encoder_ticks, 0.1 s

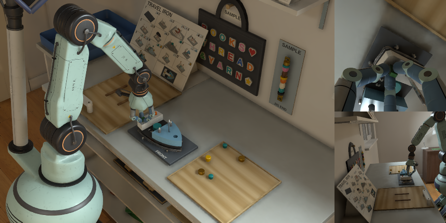R joints 0 0 137 14 28 -11, 322 28 89, 12 11 -99, 99 -2 12, 9, tips 0 -10 145, 12 7 147, -11 6 147. Torso joints 245. Base. Camera -560 -1107 1261, 52 58 -62, 75 -66 0
2048,2048,3601,2209,2364,1921,9,0,-10,145,12,7,147,-11,6,147,245,0,0,2048

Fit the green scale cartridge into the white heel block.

2048,2042,3599,2205,2372,1925,9,0,-10,145,12,7,146,-11,6,147,245,0,0,2048
